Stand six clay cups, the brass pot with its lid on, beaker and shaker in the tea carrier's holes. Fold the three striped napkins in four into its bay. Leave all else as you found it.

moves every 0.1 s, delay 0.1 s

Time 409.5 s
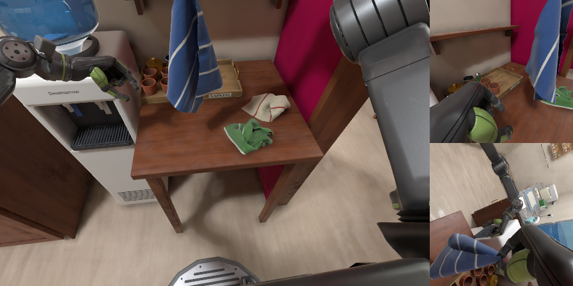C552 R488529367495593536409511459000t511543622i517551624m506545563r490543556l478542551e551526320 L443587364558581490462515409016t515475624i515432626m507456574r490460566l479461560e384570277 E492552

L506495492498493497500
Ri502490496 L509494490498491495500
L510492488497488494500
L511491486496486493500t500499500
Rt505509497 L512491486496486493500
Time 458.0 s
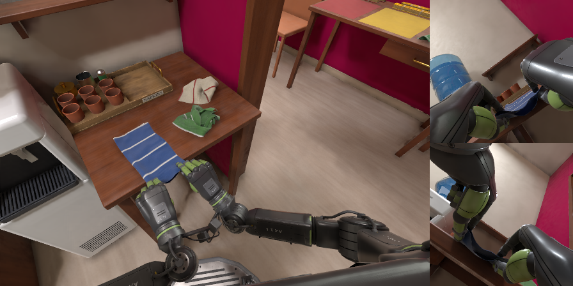C552 R473631332431523568481403514000t516540624i517554625m507545563r489543556l478542551e581619278 L458630319459557571529582452000t515459624i517445625m506455563r490457556l478458551e415625239 E492552

R496474505496500496500 L495475506495501496500
R495472507495501496500 L493472509495500496500
R493470508494501496500 L492470511494500495500
R492470510494501495500 L491470512494501495500e497496517
R491469511494501495500 L490470513494502495500e497494520
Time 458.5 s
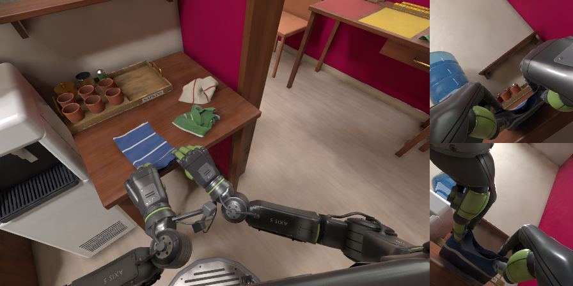C552 R470616337434536566473407524000t516540624i517554625m507545563r489543556l478542551e581621276 L454615323465568565536574442000t515459624i517445625m506455563r490457556l478458551e414624244 E492552

R490468512494501496500 L490470514494502496500e499495521
R490467513494502496500 L490469515494501495500e504496522
R491469513494502495500 L489469515494501495500t501488495e512499519
R492470513493502494500 L489469515494502495500e515499520
R491470513493502495500 L490469515494502496500e516498524
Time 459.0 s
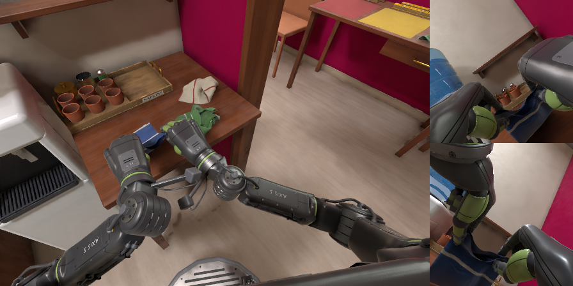C552 R466601343439547563467412534000t516540624i517554625m507545563r489543556l478542551e577613291 L449601330473577558539564434000t515459624i517445625m506455563r490457556l478458551e418623255 E492552

R491470513494502495500 L490469515494502496500e520496527
R491471513494503496500 L490470516495502496500e517492529
R492470513494503496500 L490471516495503497500
R492470514495503497500 L490471517495503497500
R492470515495504497500 L491471517495503497500e498477535
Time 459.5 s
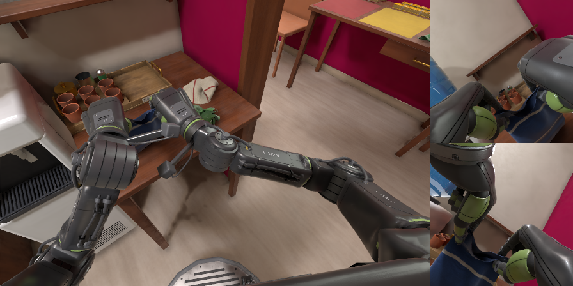C552 R461586350446559560461419545000t516540624i517554625m507545563r489543556l478542551e569600308 L444586339481584550540553425000t515459623i517445625m506455563r490457556l478458551e424617271 E492552

R492470515495504497500 L491470518496503497500e496474534
R493470514495504497500 L490470518496504497500e498475530
R495471514495504497500 L493472517496504497500e497474527
R498472514496504498500 L497474517496504497500e492470525
R504475515497505498500 L502476518496504498500e495472523
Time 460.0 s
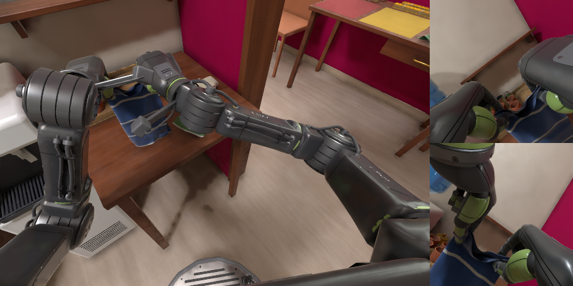C552 R458572358454568557461426555000t516540624i517554625m507545563r489543556l478542551e560586317 L440571348489589543537544418000t515459623i517445625m506455563r490457556l478458551e422602287 E492552

R512479514497505498500 L509479518497505498500e497473520
R518481514497506499500 L517481518498506498500e495474517
R524483514498506499500 L522483517498506499500e498474516
R525485513498506499500 L523485516498505499500e501475515
R523487511498505499500 L522488515499505499500e500478512
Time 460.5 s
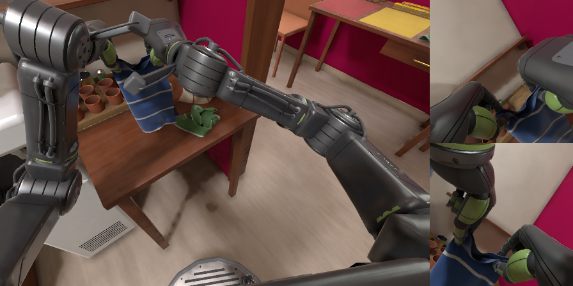C552 R466562367462572558464431563000t516540624i517554625m507545563r489543556l478542551e563578320 L448561358496592538530538412000t515459623i517445625m506455563r490457556l478458551e421588297 E492552

R518489509499504500500 L517490512499504499500e497483508
R512492505499503500500 L511493508500503499500e498487505
R507495502500502500500 L506495504e499491503
R503497500 L502498500500501500500
L501498499
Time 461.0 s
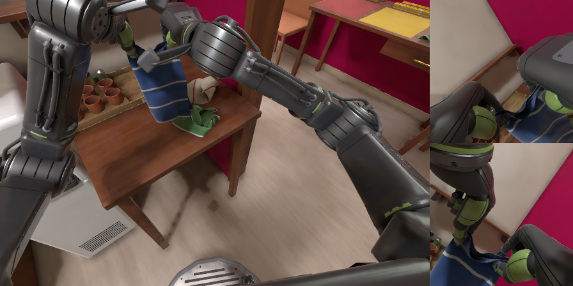C552 R473558370465573559468432566000t516540624i517554625m507545563r489543556l478542551e566576320 L454558363499593537526536410000t515459623i517445625m506455563r490457556l478458551e420582300 E492552

R500499499
hold
hold
hold
R500499498 L500499497
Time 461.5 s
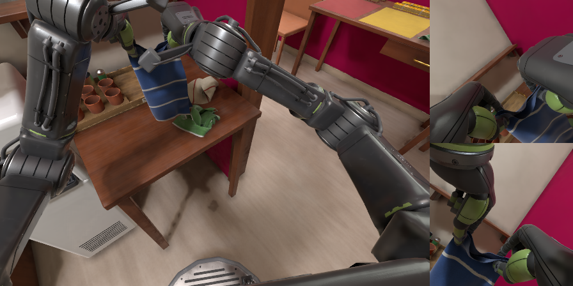C552 R473558370465573559468432566000t516540624i517554625m507545563r489543556l478542551e566576320 L454557363499593537525536410000t515459623i517445625m506455563r490457556l478458551e420582300 E492552

hold
R500498498
L501498499
hold
hold
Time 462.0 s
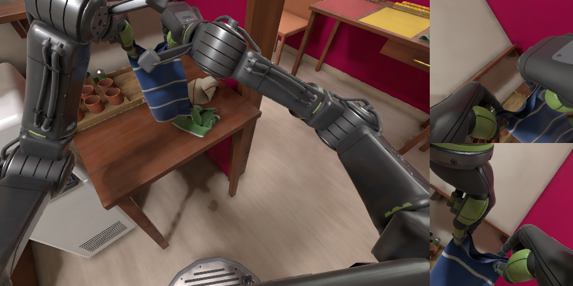C552 R473558370465573559468432566000t516540624i517554625m507545563r489543556l478542551e566576320 L455557363499593537525536410000t515459623i517445625m506455563r490457556l478458551e420582300 E492552

hold
hold
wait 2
L500499499 B502499502
B509496509
B521492520
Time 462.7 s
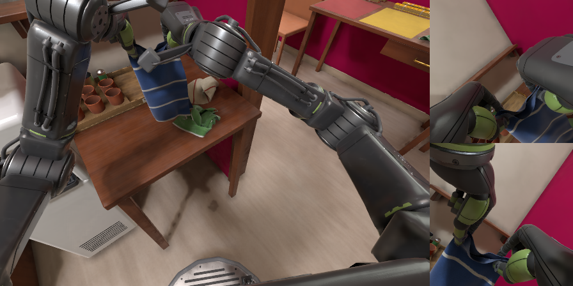C552 R473558370465573559468432566000t516540624i517554625m507545563r489543556l478542551e566576322 L455557363499593537525536410000t515459623i517445625m506455563r490457556l478458551e421582301 E492552

B532487530
R501502504499500500500 B541484538
R502502504 B548481544
B552480549
B553480550
